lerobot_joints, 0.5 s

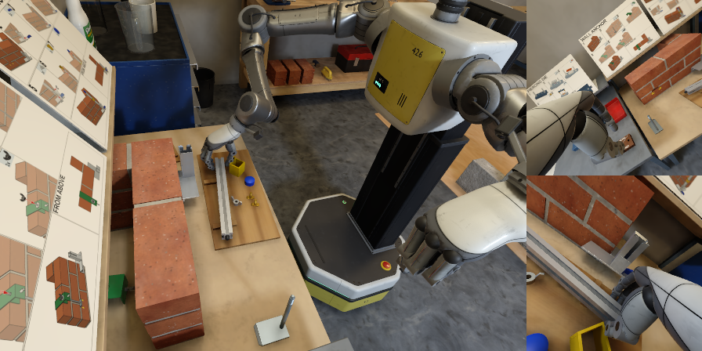R joints 70 45 -100 113 26 -69 108, 619 -99 41, 0 0 -100, 100 -4 0, 34, tips 15 26 133, 25 77 135, 6 75 134, -12 76 131. L joints 3 79 32 127 80 -93 31, 475 516 383, 0 0 -100, -100 0 0, 10, tips 15 -32 134, 17 -69 136, 7 -47 81, -11 -44 72. Torso joints 667. Base. Camera 774 637 732, -28 -66 -70, -95 31 9
{"right_j1.pos": 69.8, "right_j2.pos": 45.0, "right_j3.pos": -99.7, "right_j4.pos": 112.6, "right_j5.pos": 25.9, "right_j6.pos": -68.8, "right_j7.pos": 107.8, "right_grip.pos": 33, "right_thumb_x.pos": 14.6, "right_thumb_y.pos": 25.8, "right_thumb_z.pos": 133.3, "right_index_x.pos": 24.6, "right_index_y.pos": 76.7, "right_index_z.pos": 134.6, "right_middle_x.pos": 5.8, "right_middle_y.pos": 75.5, "right_middle_z.pos": 134.2, "right_ring_x.pos": -11.6, "right_ring_y.pos": 75.7, "right_ring_z.pos": 131.3, "left_j1.pos": 2.9, "left_j2.pos": 78.7, "left_j3.pos": 31.7, "left_j4.pos": 126.7, "left_j5.pos": 80.3, "left_j6.pos": -93.3, "left_j7.pos": 31.0, "left_grip.pos": 10, "left_thumb_x.pos": 15.5, "left_thumb_y.pos": -31.8, "left_thumb_z.pos": 134.2, "left_index_x.pos": 16.7, "left_index_y.pos": -69.5, "left_index_z.pos": 135.6, "left_middle_x.pos": 6.8, "left_middle_y.pos": -47.2, "left_middle_z.pos": 80.7, "left_ring_x.pos": -11.0, "left_ring_y.pos": -43.9, "left_ring_z.pos": 71.6, "t1.pos": 666.7, "forward.pos": 0.0, "left.pos": 0.0, "turn_left.pos": 0.0}

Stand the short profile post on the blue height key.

{"right_j1.pos": 71.2, "right_j2.pos": 45.6, "right_j3.pos": -98.9, "right_j4.pos": 114.3, "right_j5.pos": 27.6, "right_j6.pos": -70.1, "right_j7.pos": 107.1, "right_grip.pos": 38, "right_thumb_x.pos": 14.0, "right_thumb_y.pos": 23.0, "right_thumb_z.pos": 133.8, "right_index_x.pos": 24.5, "right_index_y.pos": 78.8, "right_index_z.pos": 134.9, "right_middle_x.pos": 6.9, "right_middle_y.pos": 77.8, "right_middle_z.pos": 135.6, "right_ring_x.pos": -11.6, "right_ring_y.pos": 78.8, "right_ring_z.pos": 131.3, "left_j1.pos": 2.8, "left_j2.pos": 78.7, "left_j3.pos": 31.8, "left_j4.pos": 126.7, "left_j5.pos": 80.3, "left_j6.pos": -93.3, "left_j7.pos": 31.0, "left_grip.pos": 10, "left_thumb_x.pos": 16.0, "left_thumb_y.pos": -31.8, "left_thumb_z.pos": 134.3, "left_index_x.pos": 16.6, "left_index_y.pos": -70.0, "left_index_z.pos": 135.6, "left_middle_x.pos": 6.7, "left_middle_y.pos": -47.9, "left_middle_z.pos": 80.2, "left_ring_x.pos": -11.0, "left_ring_y.pos": -43.9, "left_ring_z.pos": 71.5, "t1.pos": 666.7, "forward.pos": 0.1, "left.pos": 0.0, "turn_left.pos": 0.0}
